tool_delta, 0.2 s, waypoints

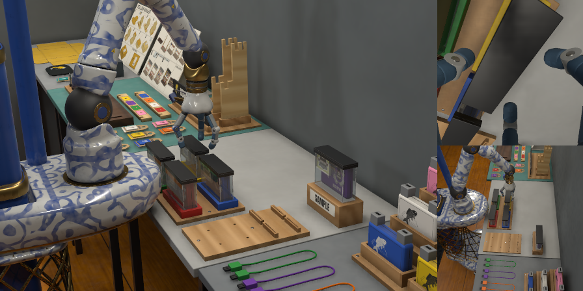R -84 663 1799, -3 100 -2, 92 3 38, 79, tips 0 -48 146, 41 23 147, -41 24 146. Base. Camera 780, -1 35 94, 100 4 0

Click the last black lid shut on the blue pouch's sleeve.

R500499454500500500501t500500499i500500500m499500501 B500500500
